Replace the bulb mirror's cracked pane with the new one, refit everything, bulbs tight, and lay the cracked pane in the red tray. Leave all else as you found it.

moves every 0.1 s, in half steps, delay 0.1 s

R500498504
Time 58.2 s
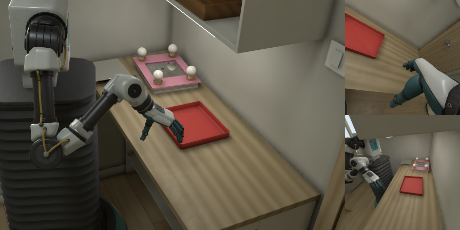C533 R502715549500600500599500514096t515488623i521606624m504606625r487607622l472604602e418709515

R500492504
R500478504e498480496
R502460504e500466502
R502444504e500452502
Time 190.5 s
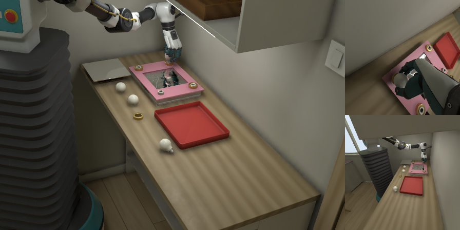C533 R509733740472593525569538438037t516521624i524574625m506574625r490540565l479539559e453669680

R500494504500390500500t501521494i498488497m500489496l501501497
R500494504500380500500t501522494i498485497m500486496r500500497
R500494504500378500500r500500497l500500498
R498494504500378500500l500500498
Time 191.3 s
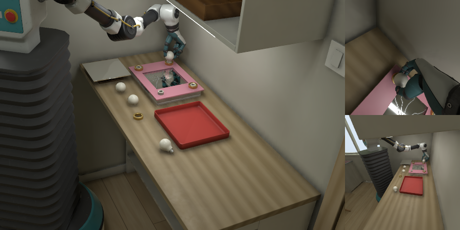C533 R509733740474592472562538568035t515523624i524573625m506573625r491540559l479540553e458673672

R490494501500384500500
R490494499500386500500r499501498l500501498
R490494497502388500500
R490494497502390500500
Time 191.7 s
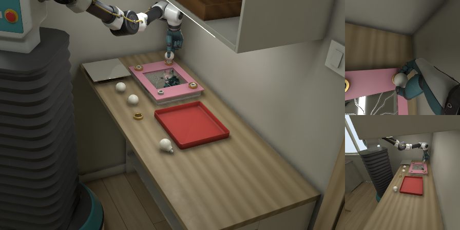C533 R509733740501592462498538592035t515523624i524573625m506573625r490542556l478541551e460667676

R490494495500400500500t501517496i499490498m500491497r500501500
R492494495500434500500t500506499i499497499m500497499r500500501
Rt500499500i500501500m500501500l500500501
Rt500497500i500503500m500503500
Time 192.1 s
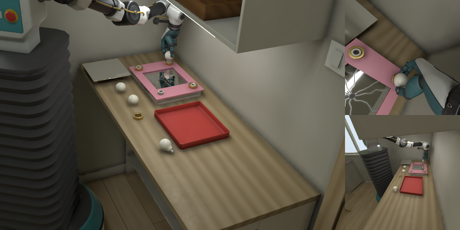C533 R509733740518592467456538581037t515521624i524573625m506573625r490542557l478542551e460661682

R496494496500502500500t500496500i500505500m500505500
Rt500491500i500509500m500509500r500499504l500500502
Ri500506500m501506500l501498505
Rt500495500l500499503
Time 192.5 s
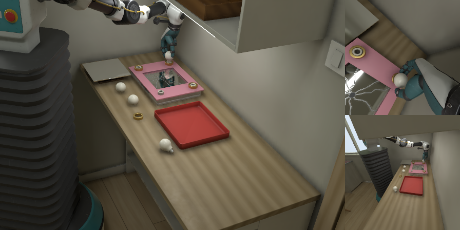C533 R509732740518593466456538581053t515514624i524581625m506581625r490541560l478541554e460660682

Rr500500502l501497504
R496494498500506500500r500500502l501499503
R498494498500540500500l501499503
R502496496500576500500r500500502
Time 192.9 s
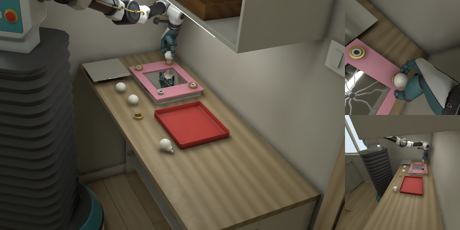C533 R509732740515592465463538585054t515512624i524582625m507582625r490541563l479539558e460661681

R505496494500602500500r500500502l500500502
R504494496502610498500r500500502
R502494498500612498500r500500502
R500496496500614500500
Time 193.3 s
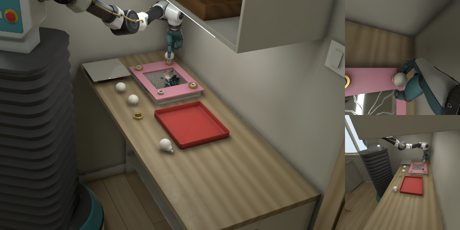C533 R509732739489593464527538589054t515512624i524581625m507582625r490541565l479539560e459670674

R500496496500616500500
R501498494500620500500
R501496494500620498500
R499496494500622498500
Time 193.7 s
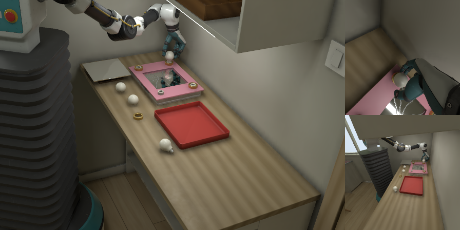C533 R509732740466592482581538544054t515512624i524582625m507582625r490541566l479539560e457674672

R499496492500624498500
R497496494500622500500
R497496492500624500500
R497494494500622500500
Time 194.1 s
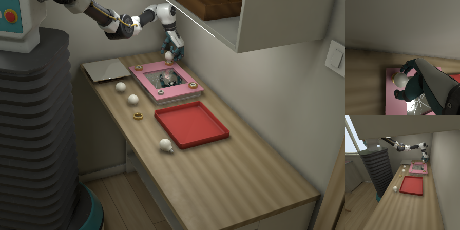C533 R509732740464592512588538470054t515512624i524582625m507582625r490541566l479539560e454672676

R495496493500600498500t500511500i500489500m500490500
R496494496500558500500t500512500i500488500m500488500
R496496496t500512500i499488500m500488500
R498494498500500500500t501502500i499500500m500500499l500500499
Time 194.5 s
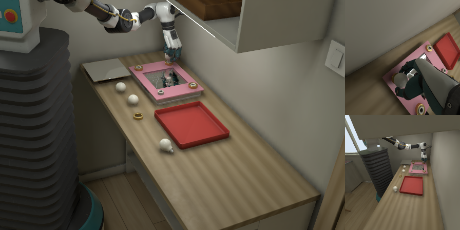C533 R509732740473593527565538435038t514520624i524573626m507573626r490541566l479539560e453669680

R496494500500476500500t502510498i499497499m499497498r500500498l500500498
R498494502500436500500t502520495i499492498m499493497r500500497l501500497
R500494502500400500500t502521494i499488497m499490497
R500494504500380500500t501523494i498484497m500486497r500500497l501501497
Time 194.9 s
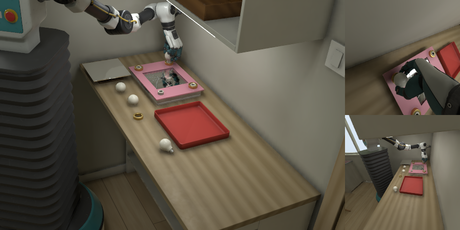C533 R509732740465593515584538461036t516523624i524574625m506574625r490540563l479539557e454672677

R500494504500376500500r500500497
R497494506502376500500t500522494l501501498
R496494504502378500500r500500497l500500498
R494494503502378500500m500488496l500500498
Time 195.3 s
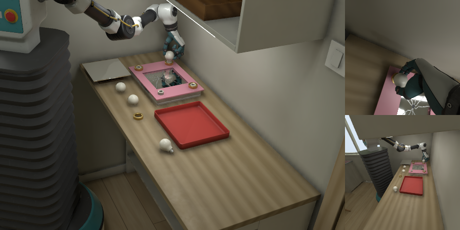C533 R509732740465592485585538536035t515523624i523573626m506573625r490540560l479540555e457674673

R492494503502380500500
R492494501502382500500r500501498l500501498
R490494499500384500500
R490494499500386500500
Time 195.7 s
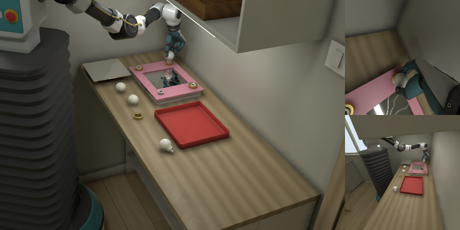C533 R509732740485593465535538586035t515523624i523573626m506573625r490541558l479541552e459671673

R490494497500386500500r499501499l500501499
R490494495502386500500
R492494495502392500500t501519495i499489497m500490497r500501499
R494494495502428500500t500507499i500496499m500496499
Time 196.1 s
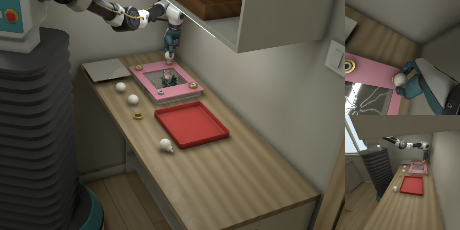C533 R509732740513593465468537587035t515523624i523573626m506572625r490542557l478542551e460663679

Rt500499500i500501500m500501500r501499501l500499501
Rt500497500i500503500m500503500r500499501
Rt499496500i500505500m500505500
Rt500490500i500509500m500509500r500500503l501499502
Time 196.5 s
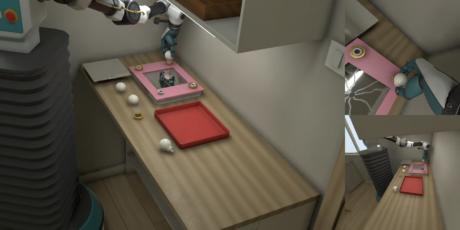C533 R509732740518593467456537582041t515520624i524576626m506576625r490541557l478541552e460661682

Rt500492500i500506500m500507500r500500504l501498503
Ri500503500m500503500r500499503l501499505
Rt500499500r500500502
R496496496500504500500i500499500r500500502
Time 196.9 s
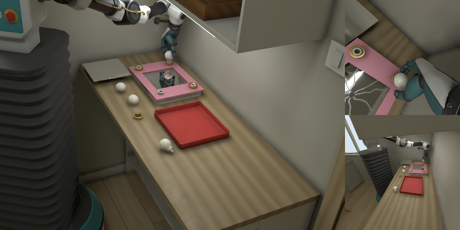C533 R509732740517593467456537582055t515512624i524582626m506582625r490540561l479539557e461661682

R496496498500536500500r500500502l500500502
R498496498500574500500
R500496496500600498500r500500502l500500502
R503494494500608498500
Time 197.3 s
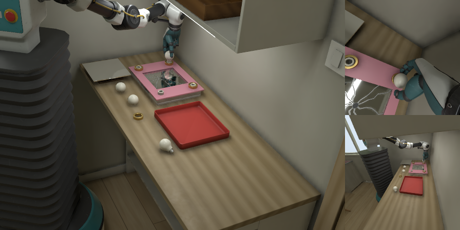C533 R509732740504593463491537592054t515512624i524582626m506581625r491541564l479539559e460667676

R502494496500612500500r500500502
R502496498500614500500
R502498496500616500500
R500496496500618500500
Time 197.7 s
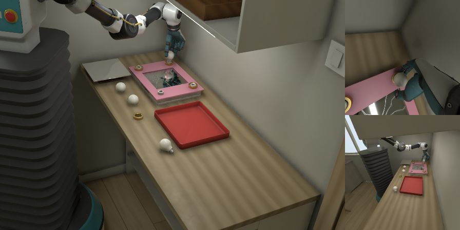C533 R509732740477593470556538574054t515512624i524581626m506581625r491541565l479539560e458673672

R501496494500622500500
R499496494500624500500
R499496492500622498500
R497496492500624498500
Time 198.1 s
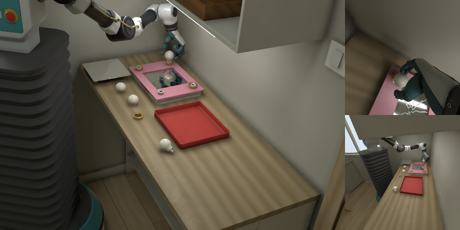C533 R509732740463593496592538510054t515512624i524581626m506581625r491541565l479539560e455674673

R497496494500624500500
R497496494500622500500
R494494495500604500500t500510500i500491500m500490500
R494496495498562500500t500512500i500488500m500488500
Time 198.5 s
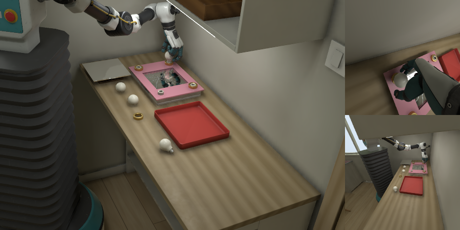C533 R509732740471593524572538441051t515514624i524580626m506579626r491541565l479539560e453670679

Rt500512500i500488500m500488500
R496496498500500500500t501501500i500500499m500499499
R496494500502480500500t501509498i499497499m500497498r499500498l500500498
R498494502502440500500t502519495i498493498m500492496r500500497l501500497
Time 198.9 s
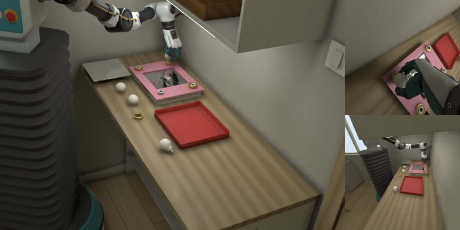C533 R509732740472593525568538437038t515521624i524574625m506574626r490541565l479539559e453669680

R500494502500402500500t501521494i498489498m500489496
R500494502500380500500t501523494i499484497m500485496r500500497l501501497
R500494504500376500500r500500497
R498494504500378500500l500500498
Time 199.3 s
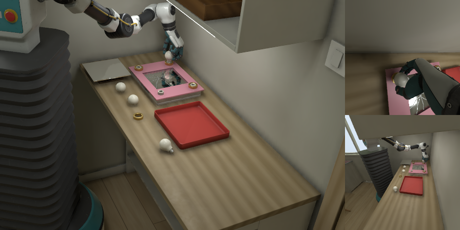C533 R509732740462592501592538496035t516523624i524573625m506573625r490540561l479540556e455673674

R496494504502378500500i498486497r500500497l500500498
R494494503502378500500t501523493l500500498
R492494503502380500500
R492494501500380500500r500501498l500501498
